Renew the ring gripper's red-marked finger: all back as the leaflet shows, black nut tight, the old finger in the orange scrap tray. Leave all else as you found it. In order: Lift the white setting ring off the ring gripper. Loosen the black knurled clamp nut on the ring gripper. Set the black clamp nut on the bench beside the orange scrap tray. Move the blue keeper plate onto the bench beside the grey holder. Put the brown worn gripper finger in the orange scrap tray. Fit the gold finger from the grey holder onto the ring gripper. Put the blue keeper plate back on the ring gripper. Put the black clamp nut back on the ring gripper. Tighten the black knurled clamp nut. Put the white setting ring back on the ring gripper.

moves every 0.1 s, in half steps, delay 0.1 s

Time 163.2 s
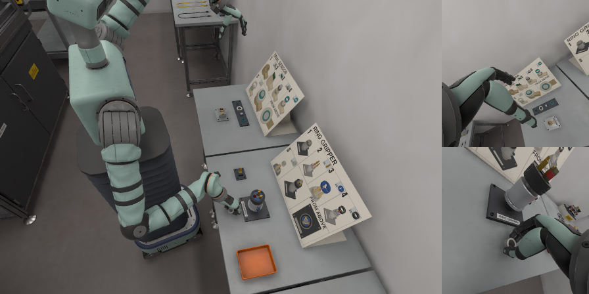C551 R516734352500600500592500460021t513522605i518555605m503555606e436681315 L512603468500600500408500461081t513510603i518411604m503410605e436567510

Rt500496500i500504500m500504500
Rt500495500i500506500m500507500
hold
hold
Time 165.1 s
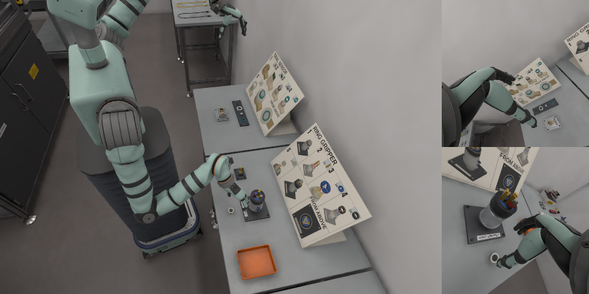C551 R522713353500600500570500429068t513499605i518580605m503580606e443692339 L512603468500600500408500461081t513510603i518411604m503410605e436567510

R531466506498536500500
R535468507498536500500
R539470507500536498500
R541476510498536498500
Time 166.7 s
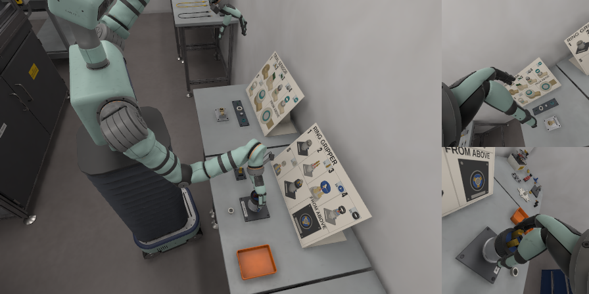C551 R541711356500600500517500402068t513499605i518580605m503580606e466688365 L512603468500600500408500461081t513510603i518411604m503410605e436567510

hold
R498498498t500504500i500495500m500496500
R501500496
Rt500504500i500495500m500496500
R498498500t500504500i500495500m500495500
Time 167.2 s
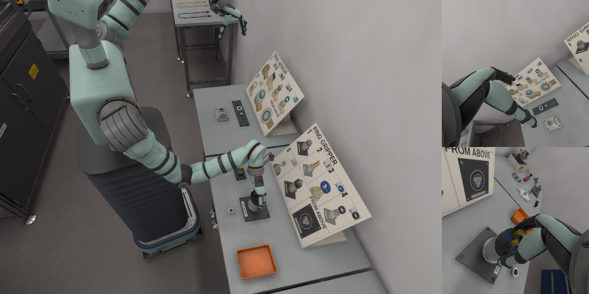C551 R542712356500600500518500402061t513502605i518576605m503577606e467688364 L512603468500600500408500461081t513510603i518411604m503410605e436567510

Rt500504500i500495500m500495500
Rt500504500i500495500m500495500
Rt500501500i500495500m500495500
Rt500499500i499500500m500495500
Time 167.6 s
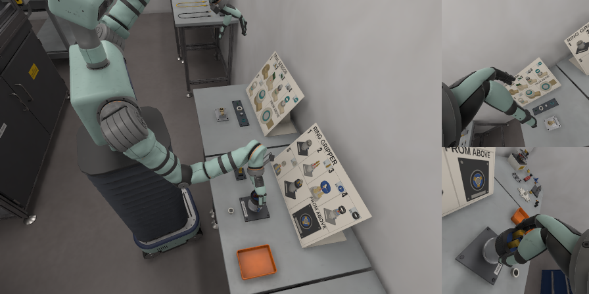C551 R542712356500600500518500402054t513504605i518571605m503571606e466688364 L512603468500600500408500461081t513510603i518411604m503410605e436567510

Rt500506500i500496500m500498499
R498496502500496500500t501519498i499489499m500495498
R498496502500488500500t502531495i500481497m500492498
R496496501500480500500t501531494i499480497m500490498
R496496499500476500500t501532494i500478496m501488498
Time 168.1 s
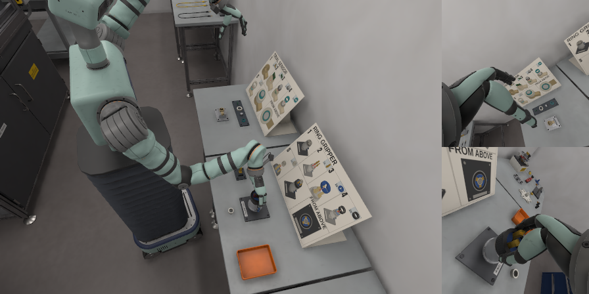C551 R542712356500600500524500403050t514507605i518570605m503570605e465688361 L512603468500600500408500461081t513510603i518411604m503410605e436567510

R496496499500472500500i499478496
R496496499500468498500
R498496500500468498500t500531493e491498448
R496496501500468500500
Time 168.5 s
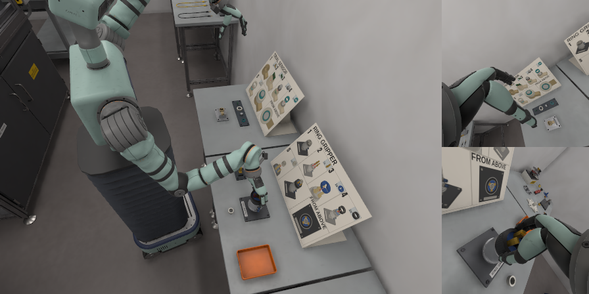C551 R542712356500600500547499412050t514507605i518569605m503570605e462689352 L512603468500600500408500461081t513510603i518411604m503410605e436567510

R496496499500466500500
R498496500500466500500
R496496499500464500500
R496496499500466500500e496488445
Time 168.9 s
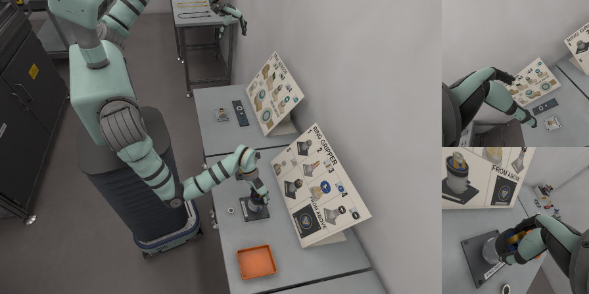C551 R542712356500600499566499425050t514507604i518569605m503570605e460688341 L512603468500600500408500461081t513510603i518411604m503410605e436567510

R496496499502480500500
hold
R496496499500498500500
hold
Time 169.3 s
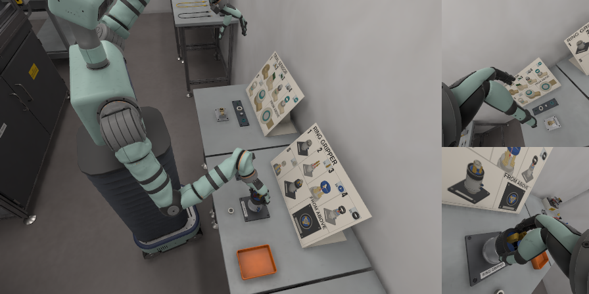C551 R541712356500600500575500434050t514507604i518570605m503570605e460687337 L512603468500600500408500461081t513510603i518411604m503410605e436567510

R496496499500496500500t499529495i499480497m500489498
R496496499500478500500t499525496i499483497m500490498
R496496499500454500500t499523497i499484498m500491499
R496496499500426500500t499521497i500486498
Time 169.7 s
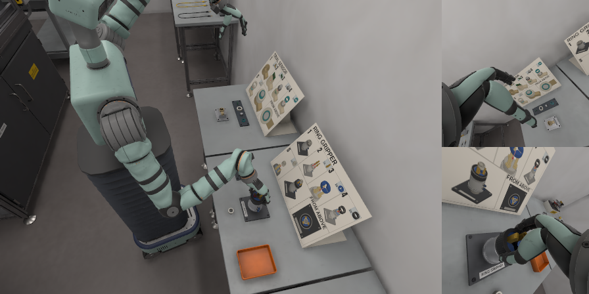C551 R541712356500600499583500444050t513507605i518570605m503570605e459684330 L512603468500600500408500461081t513510603i518411604m503410605e436567510

R494496499502404500500t498520498m501492499
R494496499502394500500t499519498i500487499
R494498499502392500500t499518498m501492499
R492498497502392502500i499487499
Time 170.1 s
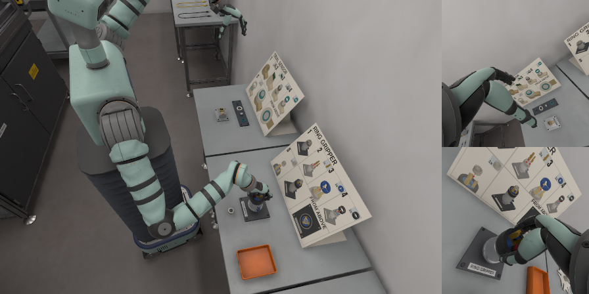C551 R541712357500600499599500514051t512507604i519570605m504571606e459668307 L512603468500600500408500461081t513510603i518411604m503410605e436567510

R492498497502394502500t500517499 L497498504
R497498495502394500500t501515499e541446483
R497496494502394500500t502515499i499487499
R497496494500394502500
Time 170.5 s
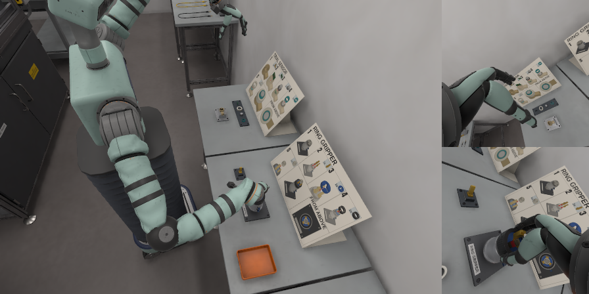C551 R540712356500600499557501582051t512507605i519570605m504571606e467655302 L512603468500600500408500461081t513510603i518411604m503410605e436567510

R499498496500394502500
R499498496500394502500
R499496496500392500500
R499496496500392500500
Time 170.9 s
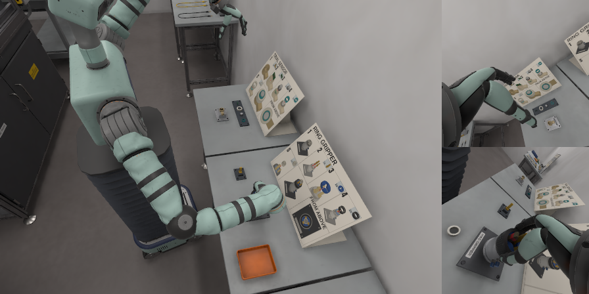C551 R540712356500600500479500598051t512507605i518571605m504571606e482655313 L512603468500600500408500461081t513510603i518411604m503410605e436567510

R498496498498392502500
R500496498496392501500
R500496498498396500500
R500496498498416500500t503516499i499488499m500492499
